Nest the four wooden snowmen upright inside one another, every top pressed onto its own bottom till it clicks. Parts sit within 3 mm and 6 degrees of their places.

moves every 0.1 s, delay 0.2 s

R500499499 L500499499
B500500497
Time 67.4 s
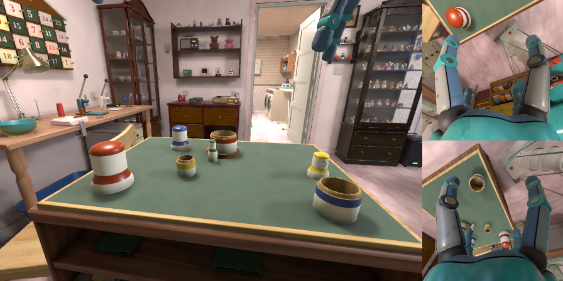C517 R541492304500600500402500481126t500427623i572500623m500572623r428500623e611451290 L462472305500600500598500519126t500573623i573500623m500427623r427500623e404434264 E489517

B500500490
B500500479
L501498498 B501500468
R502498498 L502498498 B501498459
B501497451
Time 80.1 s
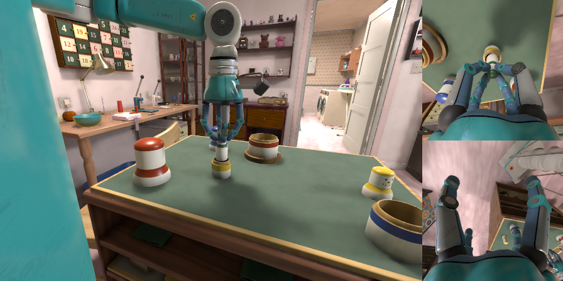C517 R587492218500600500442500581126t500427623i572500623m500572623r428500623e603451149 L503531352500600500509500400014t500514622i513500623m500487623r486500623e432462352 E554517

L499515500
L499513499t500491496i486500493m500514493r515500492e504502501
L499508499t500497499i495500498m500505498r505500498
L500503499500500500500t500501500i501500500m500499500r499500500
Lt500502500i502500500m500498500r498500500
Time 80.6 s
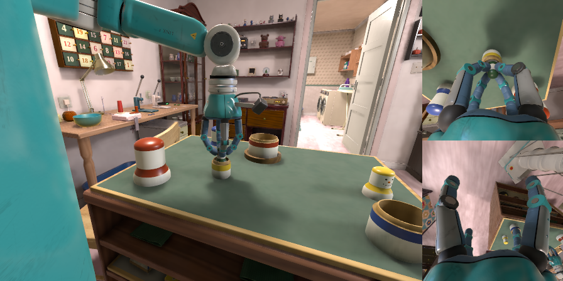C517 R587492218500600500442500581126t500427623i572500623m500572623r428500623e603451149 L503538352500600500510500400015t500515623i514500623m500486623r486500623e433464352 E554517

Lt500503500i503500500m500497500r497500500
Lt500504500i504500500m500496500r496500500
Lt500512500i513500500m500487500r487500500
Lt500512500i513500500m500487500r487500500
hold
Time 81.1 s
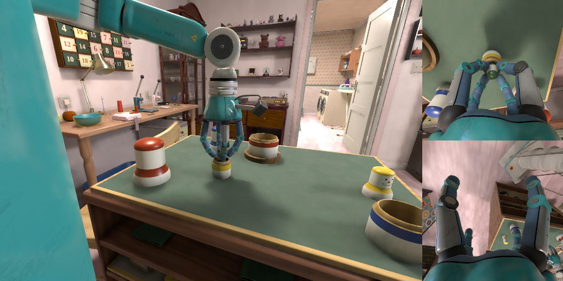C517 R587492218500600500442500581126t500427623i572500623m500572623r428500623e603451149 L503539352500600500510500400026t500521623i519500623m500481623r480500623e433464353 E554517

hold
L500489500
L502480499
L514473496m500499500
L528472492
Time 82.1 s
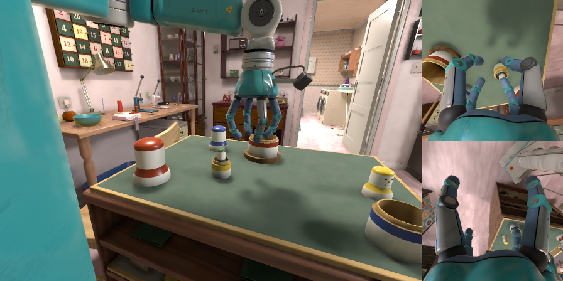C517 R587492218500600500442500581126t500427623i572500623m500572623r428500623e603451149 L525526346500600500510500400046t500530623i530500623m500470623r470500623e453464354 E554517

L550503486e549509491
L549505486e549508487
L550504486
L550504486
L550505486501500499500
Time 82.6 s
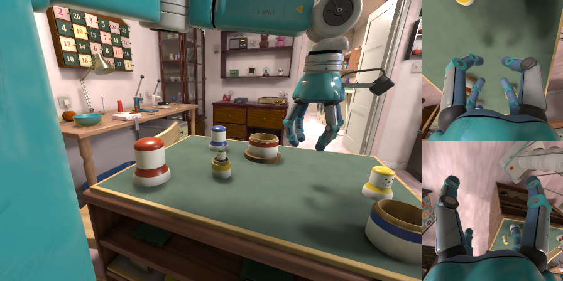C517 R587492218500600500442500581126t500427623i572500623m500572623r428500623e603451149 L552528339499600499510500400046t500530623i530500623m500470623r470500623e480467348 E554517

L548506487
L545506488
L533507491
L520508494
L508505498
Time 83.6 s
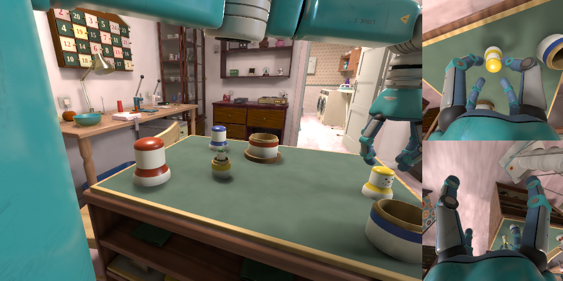C517 R587492218500600500442500581126t500427623i572500623m500572623r428500623e603451149 L578534331500600500510500400046t500530623i530500623m500470623r470500623e506474331 E554517

L499507497
L499513497
L499516499
L499517499
L499515499t500497500i496500500m500504500r505500500
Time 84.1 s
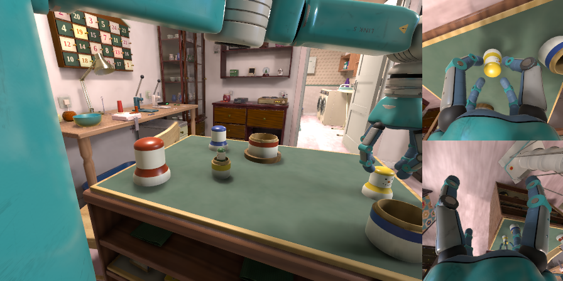C517 R587492218500600500442500581126t500427623i572500623m500572623r428500623e603451149 L578541331500600500510500400046t500530623i530500623m500470623r470500623e506477330 E554517

L499510499t500496500i495500500m500505500
L499504500t500496500i495500500m500505500r505500500
L499500500t500496500i495500500m500505500r506500500
Lt500496500i495500500m500505500r506500500
Lt500496500i495500500m500505500r506500500
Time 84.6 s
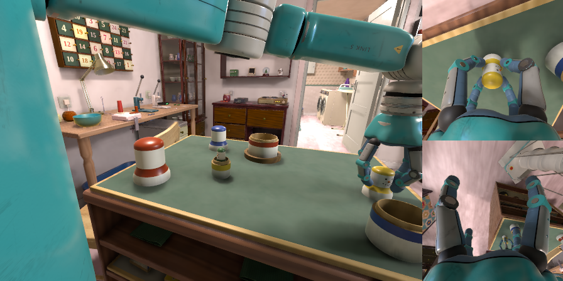C517 R587492218500600500442500581126t500427623i572500623m500572623r428500623e603451149 L578545331500600500510500400035t500524623i524500623m500476623r476500623e506480330 E554517

Lt500496501i495500500m500505500r506500500
Lt500496501i499500500m500503500r501500500
Lt500499500i497500499m500503499r504500499
L499498499t500489494i482500491m500518491r519500490
L499496499t500479487i468500480m500532480r533500479
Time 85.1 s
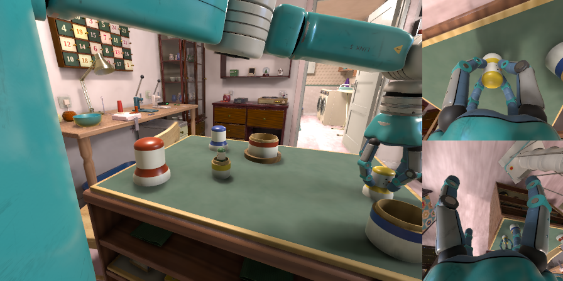C517 R587492218500600500442500581126t500427623i572500623m500572623r428500623e603451149 L578545331500600500510500400029t500521624i522500624m500478624r479500624e506480330 E554517

L497490500t500473482i462500471m500538471r539500469
L493483501t500475483m500537472r538500471
L479478505
L465476509i463500473
L455478512t500476484
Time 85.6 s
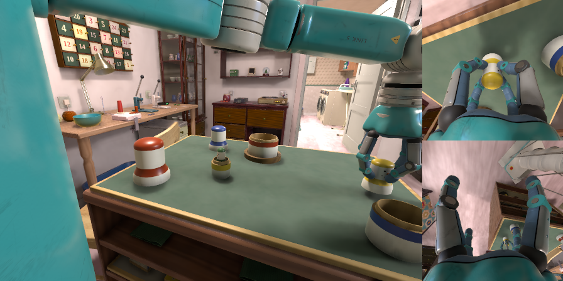C517 R587492218500600500442500581126t500427623i572500623m500572623r428500623e602451149 L572538333500600500510500400025t500519622i520500622m500480623r481500623e502476335 E554517

L452482512
L451485512
L451487512499500501500
L451488513
L451488513
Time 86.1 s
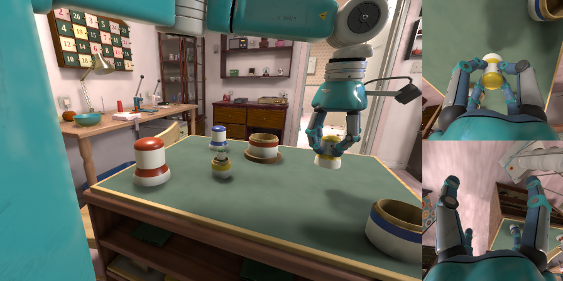C517 R587492218500600500442500581126t500427623i572500623m500572623r428500623e603451149 L550530339500600500510500400025t500519622i520500622m500480623r481500623e478468349 E554517

L451488512
L450489513
L451490513
L451491513
L452493513e453489496
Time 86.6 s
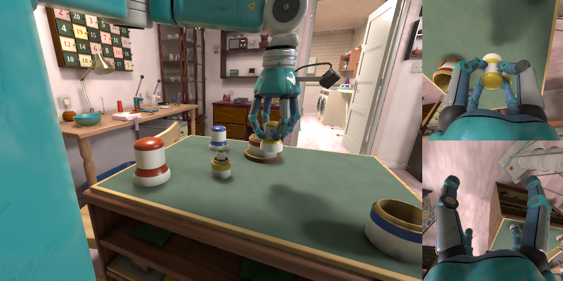C517 R587492218500600500442500581126t500427623i572500623m500572623r428500623e603451149 L521524347500600500510500400025t500519622i520500622m500480623r481500623e451463354 E554517

L455496512
L467501509
L480506505
L491505502
hold
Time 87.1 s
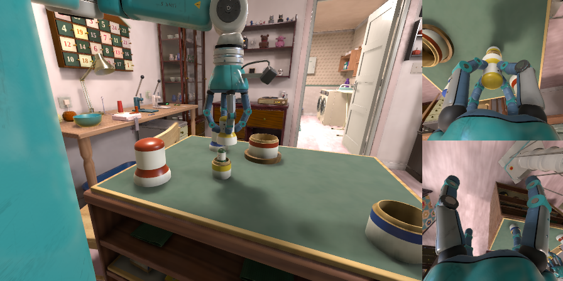C517 R587492218500600500442500581126t500427623i572500623m500572623r428500623e603451149 L503525352500600500510500400025t500519622i520500622m500480623r481500623e432460351 E554517

hold
hold
L499508500
L498516501
L498518500
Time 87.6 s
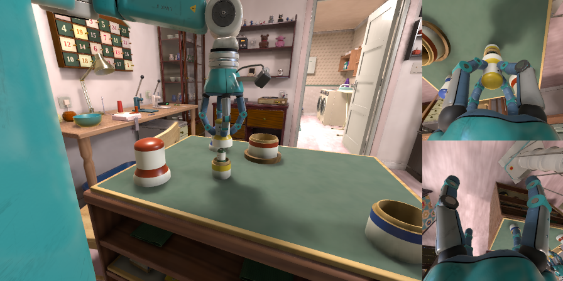C517 R587492218500600500442500581126t500427623i572500623m500572623r428500623e603451149 L503528352500600500510500400025t500519622i520500622m500480623r481500623e431460351 E554517

L499515500
L499509499
L499503500
hold
hold
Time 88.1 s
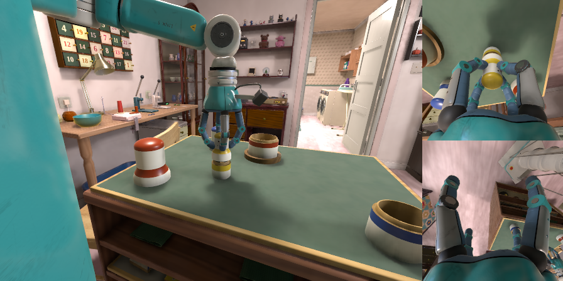C517 R587492218500600500442500581126t500427623i572500623m500572623r428500623e603451149 L503534352500600500510500400025t500519622i520500622m500480623r481500623e432463352 E554517

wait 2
L499500500
L499503500t500476485i464499474r537499471
L500505500
L500508499
L499510499
L499511499
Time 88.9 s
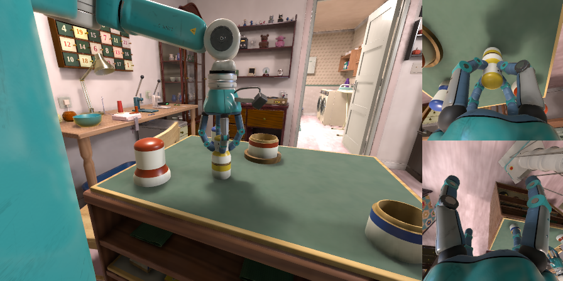C517 R587492218500600500442500581126t500427623i572500623m500572623r428500623e603451149 L503537353500600500510500400025t500519622i520500622m500480622r481500623e432464352 E554517

L499514499i464499474r537499472
L498514500
L498514500
hold
hold
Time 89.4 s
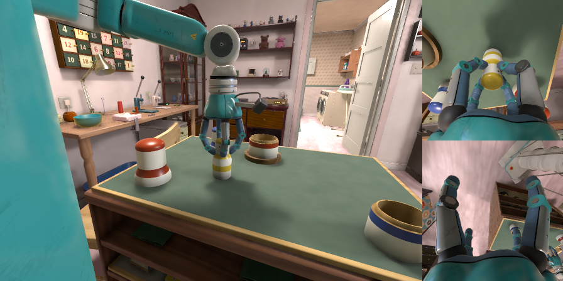C517 R587492218500600500442500581126t500427623i572500623m500572623r428500623e603451149 L503538353501600501510501400025t500519622i520500622m500481622r481500622e433464353 E554517

L498506500
L498498500
L499488500
L500476499
L505461494
L511455489e507485498
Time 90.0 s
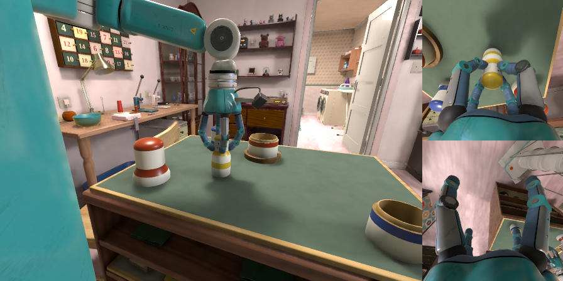C517 R587492218500600500442500581126t500427623i572500623m500572623r428500623e603451149 L503530352500600500510500400025t500519622i520500622m500481622r481500622e432463352 E554517

L522463480e519488501
L532474471e534493503
L538484465
L540491464
L540496464
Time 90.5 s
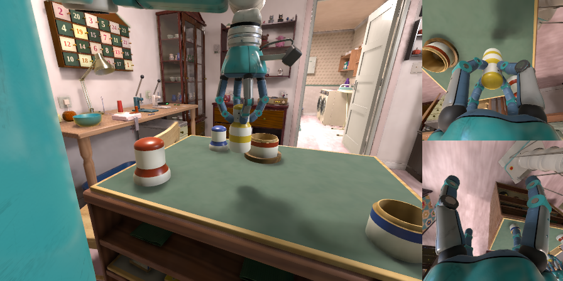C517 R587492218500600500442500581126t500427623i572500623m500572623r428500623e603451149 L518515338500600500510500400025t500519622i520500622m500481622r481500622e444457353 E554517

L539499464
L540501463
L540502463e550500488
L539502463
L539502464
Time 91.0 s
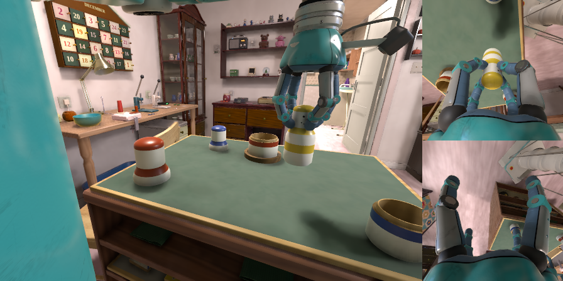C517 R587492218500600500442500581126t500427623i572500623m500572623r428500623e603451149 L538516321500600500510500400025t500519622i520500622m500481622r481500622e472459350 E554517

L538503465
L537504466
L528506474
L517507484
L506505493
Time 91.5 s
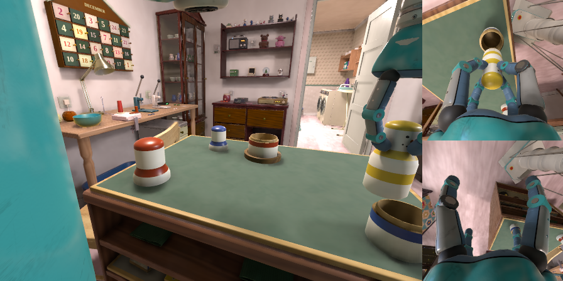C517 R587492218500600500442500581126t500427623i572500623m500572623r428500623e603451149 L558519303499600500510500400025t500519622i520500622m500481622r481500622e494461339 E554517

L500502498
L499500500
hold
hold
hold
